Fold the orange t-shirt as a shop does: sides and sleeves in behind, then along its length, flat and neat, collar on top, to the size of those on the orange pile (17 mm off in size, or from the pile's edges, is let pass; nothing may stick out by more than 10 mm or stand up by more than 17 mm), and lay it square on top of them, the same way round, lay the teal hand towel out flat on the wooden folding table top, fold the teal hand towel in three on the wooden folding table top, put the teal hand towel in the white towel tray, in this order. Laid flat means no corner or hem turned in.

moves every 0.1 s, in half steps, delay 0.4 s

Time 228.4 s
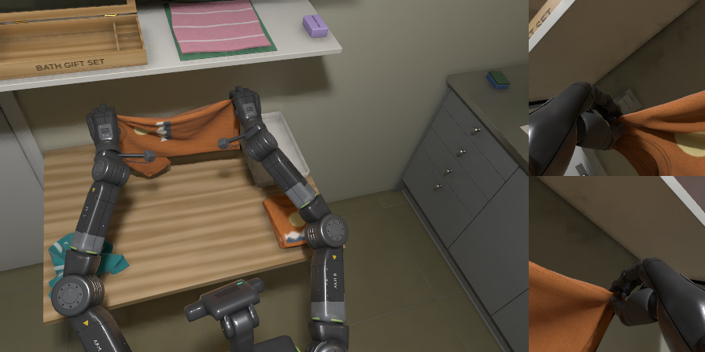C550 R490716502474556579482417553000t516547621i522560626m505558625r487553622l472555609e560746405 L403716474475556579517583447000t516455622i520441625m504441625r487447622l473444609e405747354

hold
hold
hold
R502498498 B502500500
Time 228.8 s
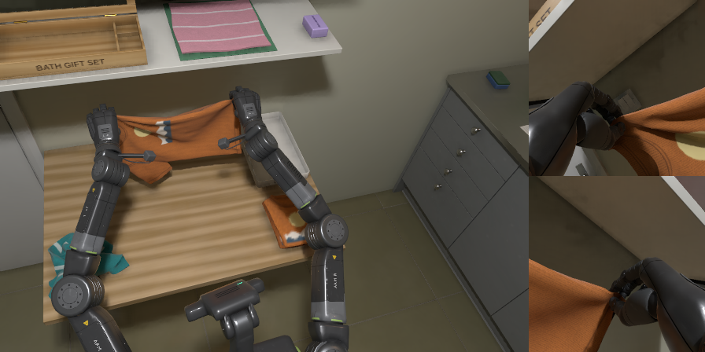C550 R490716502474556579482417553000t516547621i522560626m505558625r487553622l472555609e560747405 L403716474475556579517583447000t516455622i520441625m504441625r487447622l473444609e405747354

B511500500
B523500500
B534500500
L497508507 B542500500
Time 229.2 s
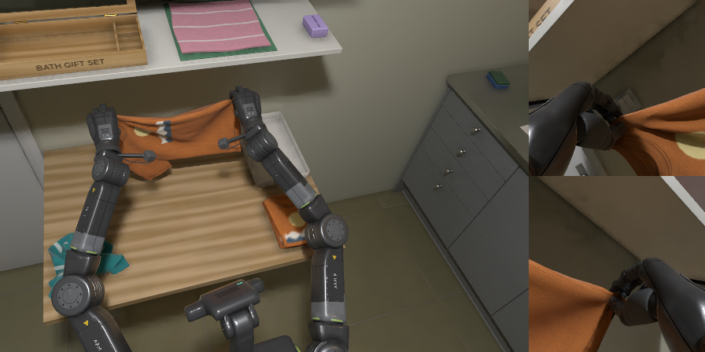C550 R490716502474556579482417553000t516547621i522560626m505558625r487553622l472555609e560747405 L403716474475556579517583447000t516455622i520441625m504441625r487447622l473444609e405747354

B546500500
B544500500
B539500500
B530500500
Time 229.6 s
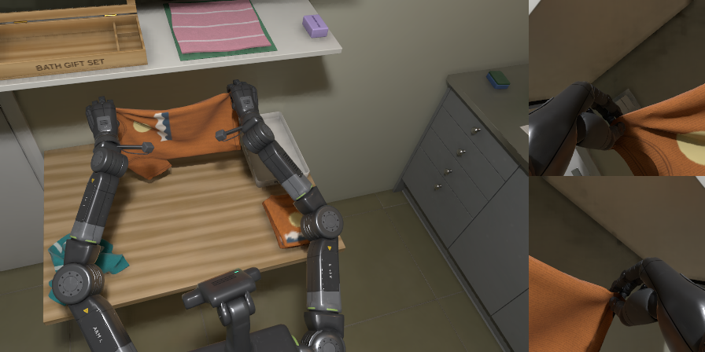C550 R487717512474556579482417553000t516547621i522560626m505558625r487553622l472555609e557747413 L399717484475556579517583447000t516455622i520441625m504441625r487447622l473444609e403747362

B519500500
hold
hold
hold
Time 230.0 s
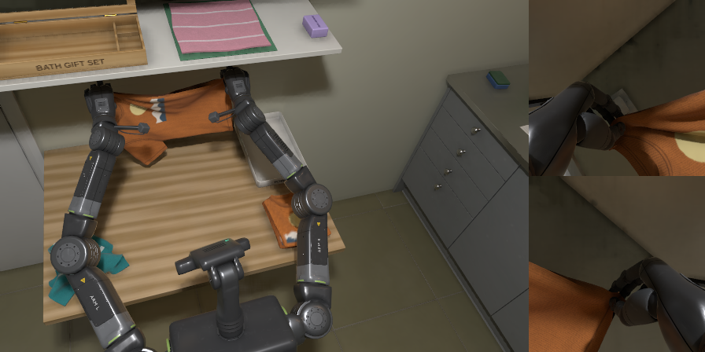C550 R482717528474556578482417554000t516547621i522560626m505558625r487553622l472555609e552747430 L394717500475556579517583447000t516455622i520441625m504441625r487447622l473444609e397747379

hold
hold
hold
hold
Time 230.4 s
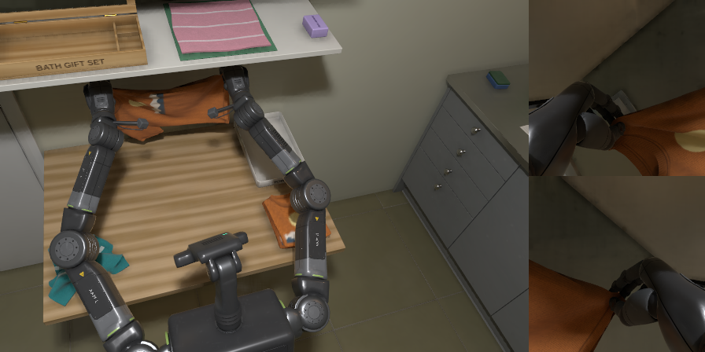C550 R481716532474556579482417553000t516547621i522560626m505558625r487553622l472555609e551746435 L393716503475556579517583447000t516455622i520441625m504441625r487447622l473444609e395747383

hold
hold
hold
hold
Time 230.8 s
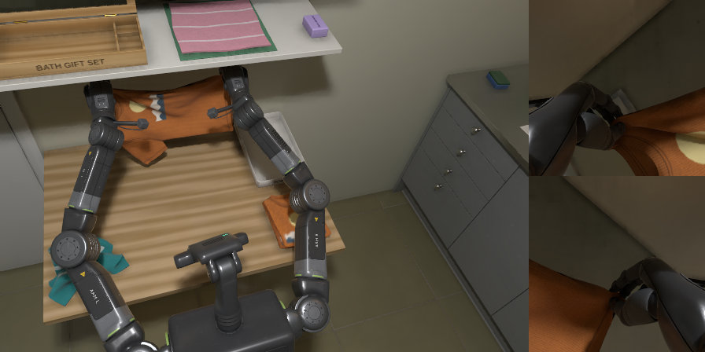C550 R480717532474556579482417553000t516547621i522560626m505558625r487553622l472555609e550747435 L393717504475556579517583447000t516455622i520441625m504441625r487447622l473444609e395747384

L502498498
R501496496
hold
hold
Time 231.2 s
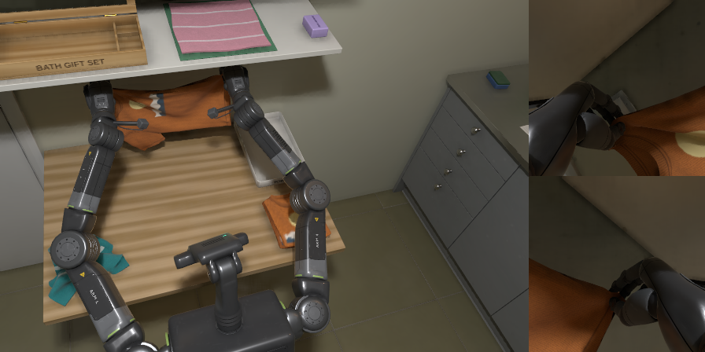C550 R481716532474556579482417553000t516547621i522560626m505558625r487553622l472555609e551747435 L393716503475556579517583447000t516455622i520441625m504441625r487447622l473444609e395747384

hold
hold
hold
hold
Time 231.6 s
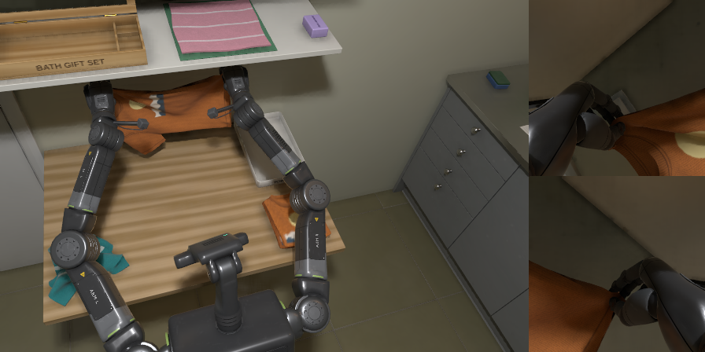C550 R481716532474556579482417553000t516547621i522560626m505558625r487553622l472555609e551746435 L393716503475556579517583447000t516455622i520441625m504441625r487447622l473444609e395747384

hold
hold
hold
hold
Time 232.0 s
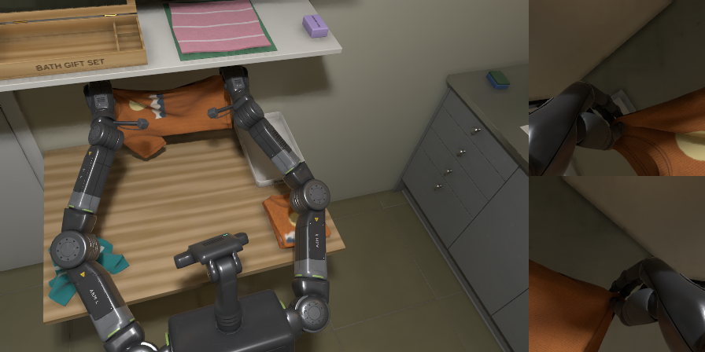C550 R481716532474556579482417553000t516547621i522560626m505558625r487553622l472555609e551746435 L393716503475556579517583447000t516455622i520441625m504441625r487447622l473444609e395747384

hold
hold
hold
hold
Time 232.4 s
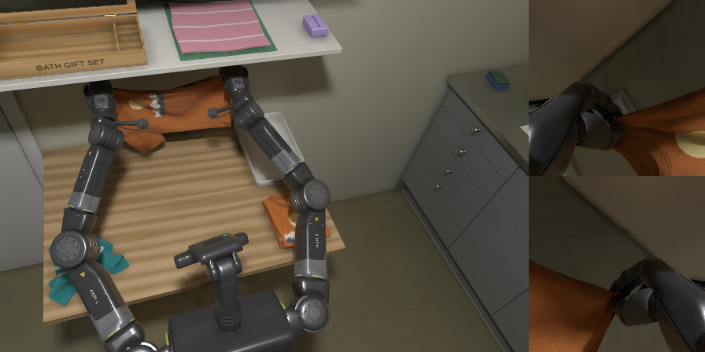C550 R481716532474556579482417553000t516547621i522560626m505558625r487553622l472555609e551746435 L393716503475556579517583447000t516455622i520441625m504441625r487447622l473444609e395747384

R501500496 L501498496
R503508495 L503508493
R505518493498500500500 L502518491498500500500
R504526489 L504528491498500498500
